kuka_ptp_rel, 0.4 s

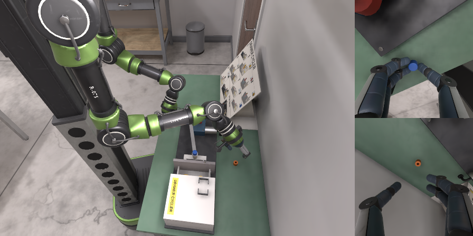R joints -5 -10 99 -45 -61 -94, 495 -263 120, 31 -2 -95, -43 89 -16, 52, tips 0 -35 145, 12 34 147, -12 33 146. L joints -31 -13 87 35 -93 61, 257 44 13, 0 0 -100, -82 -57 0, 13, tips 0 16 146, 12 -16 147, -12 -13 148. Torso joints 824. Base. Camera 224 -687 901, 6 64 -76, 98 -18 -8

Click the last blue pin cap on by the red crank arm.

R: PTP_REL {A1 -0.20, A2 1.62, A3 -8.45, A4 -3.60, A5 4.15, A6 6.96}
R: GRIP(52.3)
L: GRIP(9.4)
L: SET_thumb({thumb_x 0.0, thumb_y -0.3, thumb_z -0.5})
L: SET_index({index_x 0.0, index_y 2.3, index_z -0.4})
L: SET_middle({middle_x 0.0, middle_y 1.1, middle_z -0.6})
